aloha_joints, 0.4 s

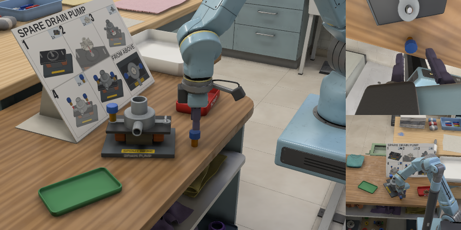R joints -51 30 1 116 -11 39 11, 338 353 69, 0 0 -100, 52 -85 0, 40. Torso joints 506. Camera -48 1151 547, 43 -78 -46, -87 -49 1
[-0.887, 0.524, 0.021, 2.029, -0.194, 0.679, 0.198, 0.56, 0.506]

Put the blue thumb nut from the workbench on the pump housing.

[-0.890, 0.541, 0.020, 2.035, -0.188, 0.650, 0.208, 0.56, 0.506]
